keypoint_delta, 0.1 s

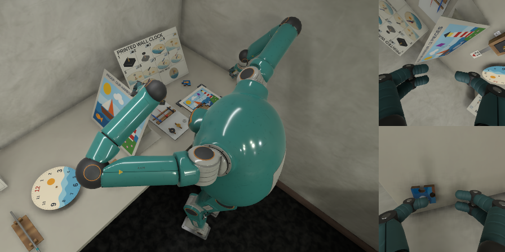R 385 1051 1188, 6 97 23, -66 -14 74, 46, tips 0 -32 130, 12 31 131, -12 31 131. L -170 727 662, -43 76 49, -17 46 -87, 45, tips 0 31 130, 12 -31 131, -12 -31 131. Base. Camera 1077, 6 80 60, 100 -7 0

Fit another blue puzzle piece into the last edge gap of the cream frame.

R502511500503500498497499504t500500500i500500500m500500500 L500500500499502496501498504t500500500i500500500m500500500 B500500500
